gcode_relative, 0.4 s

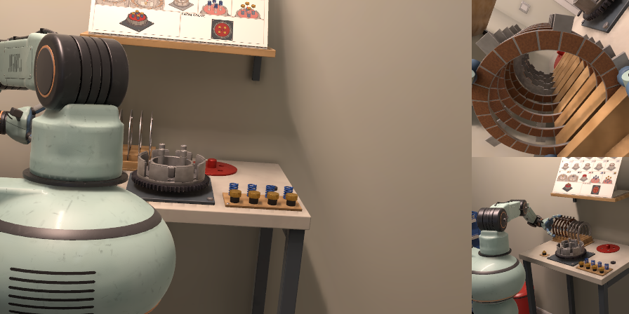R 568 105 79, 2 -100 -5, -1 5 -100, 132, tips 0 -78 147, 63 38 149, -61 36 150. Base. Camera -1040 -140 431, 97 -11 -24, -9 -99 9

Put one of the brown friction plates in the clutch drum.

G91 G1 X-0.5 Y0.1 Z4.0 A0.0 B0.0 C0.0 S117.5
M100 (thumb) 1.0 1.6 0.1
M100 (index) 0.0 -5.3 -0.7
M100 (middle) -3.4 -0.2 -0.8
